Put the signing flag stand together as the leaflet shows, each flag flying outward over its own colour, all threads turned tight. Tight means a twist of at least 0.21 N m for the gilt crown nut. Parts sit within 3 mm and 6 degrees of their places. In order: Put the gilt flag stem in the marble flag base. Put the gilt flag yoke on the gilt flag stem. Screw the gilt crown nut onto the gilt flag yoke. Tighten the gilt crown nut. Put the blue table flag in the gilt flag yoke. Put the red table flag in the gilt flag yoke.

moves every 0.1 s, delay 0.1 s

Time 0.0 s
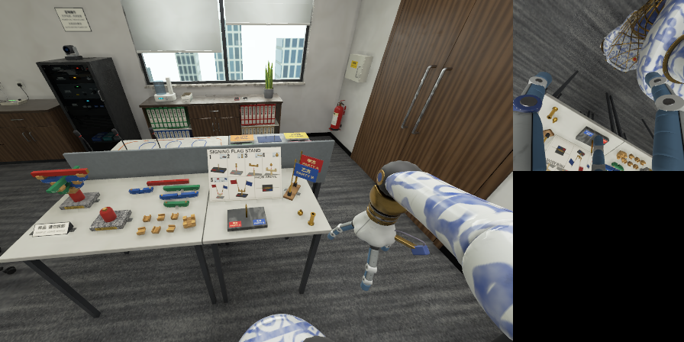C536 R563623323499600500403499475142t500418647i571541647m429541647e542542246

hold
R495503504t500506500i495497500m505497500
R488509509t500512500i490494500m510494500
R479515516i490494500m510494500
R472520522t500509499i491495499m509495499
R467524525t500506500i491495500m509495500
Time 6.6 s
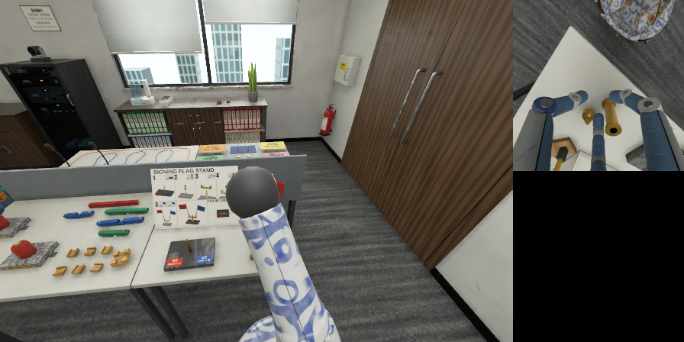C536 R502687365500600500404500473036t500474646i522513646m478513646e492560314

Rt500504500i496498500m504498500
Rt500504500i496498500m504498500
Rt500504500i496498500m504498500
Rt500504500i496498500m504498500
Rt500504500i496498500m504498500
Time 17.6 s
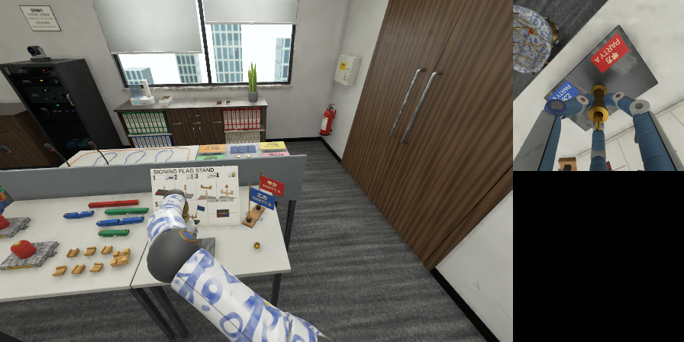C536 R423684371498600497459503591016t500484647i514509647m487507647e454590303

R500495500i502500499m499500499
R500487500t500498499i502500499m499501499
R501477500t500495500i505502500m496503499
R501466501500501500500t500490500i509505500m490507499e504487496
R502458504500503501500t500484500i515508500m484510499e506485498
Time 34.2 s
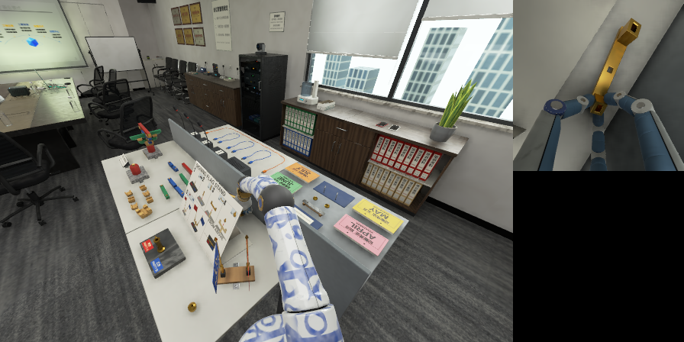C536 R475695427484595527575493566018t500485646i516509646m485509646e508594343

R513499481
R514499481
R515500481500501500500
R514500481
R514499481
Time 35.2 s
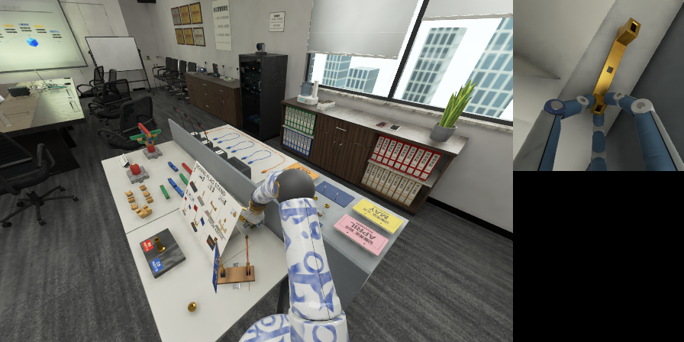C536 R489695407485595528577493564018t500485646i516509646m485509646e516576335

R507501492499500500500
R503500496
hold
hold
R500500500
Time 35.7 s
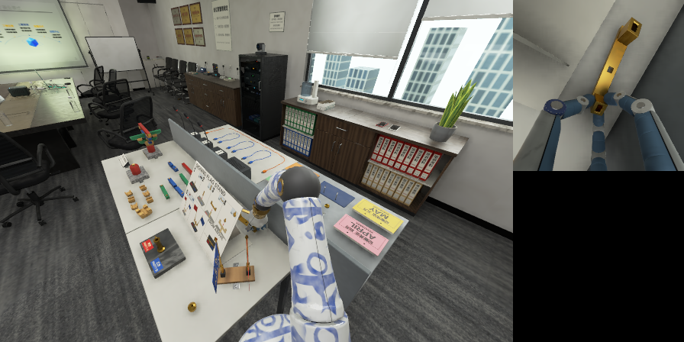C536 R492695403485595528577493563018t500485646i516509646m485509646e518573334

Rt500507497i489495495m510496495
Rt500502499i496498498m504499498
R500499500t500499500i501500500m499500500
Rt500498500i501500500m499500500
Rt500498500i501501500m499501500
Rt500498500i502501500m498501500
Rt500494500i505503500m495503500
Rt500488500i509505500m490506500
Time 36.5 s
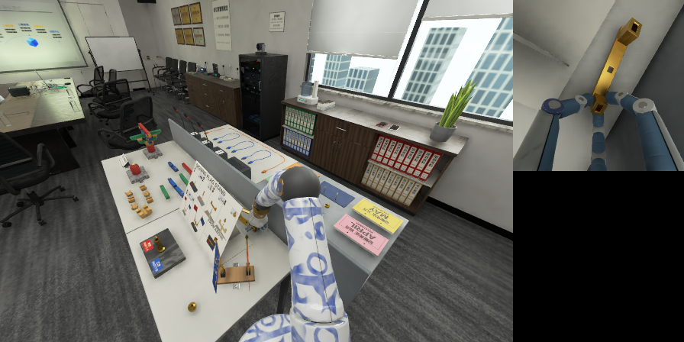C536 R492695403485595528577493563024t500482646i518510647m482510646e518573334

Rt500483500i513508500m486508500
Rt500481500i515509500m484509500
Rt500485500i512507500m488507500
hold
hold
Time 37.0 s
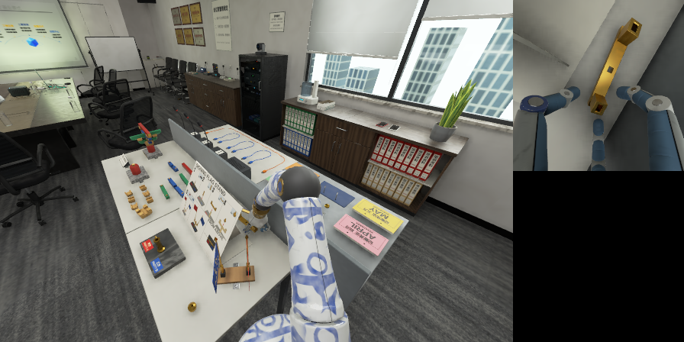C536 R492695403485595528577493563065t500459646i535520647m465520646e518573334

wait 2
R501499499
R501497499
R501493498
R501490497
R501485497499500499500
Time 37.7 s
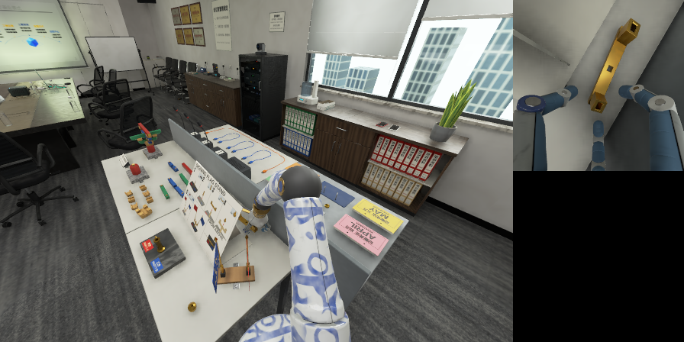C536 R493694402485595528577493563069t500457646i537521647m463521646e519572333

R500482499498500498500
R495485506495499496500
R490490515491497495500
R487494519489497494500
R486495519490497493500
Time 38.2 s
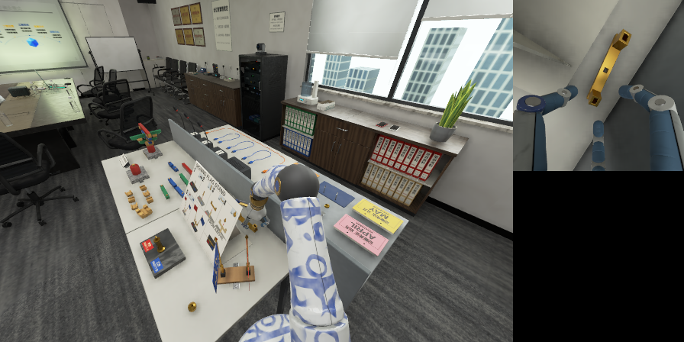C536 R491686404489597520575495566069t500457646i537521647m463521646e516572333

R486496517491497493500
R488498515492497495500
R492498512494498496500
R495498508496499497500
R497499504
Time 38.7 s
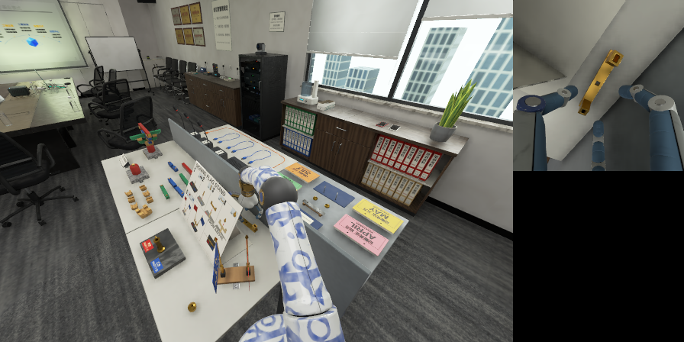C536 R484685412499600503571499571070t500457646i537521647m463521646e507587340

R498500502499500499500
hold
hold
hold
R499505500t500503500i497499500m502499500
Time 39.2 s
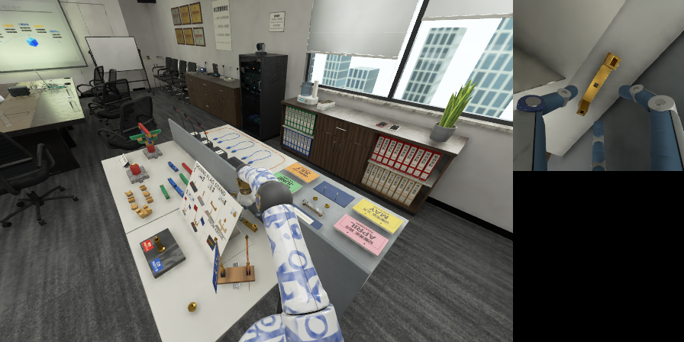C536 R483685414501600500570499571070t500457646i537521647m463521646e506590342

R498511500500500501500t500505500i495497500m504498500
R498517501
R498521501t500505500i495497500m504498500
R498522500t500505500i495497500m504498500
R499520500t500505500i495497500m504498500
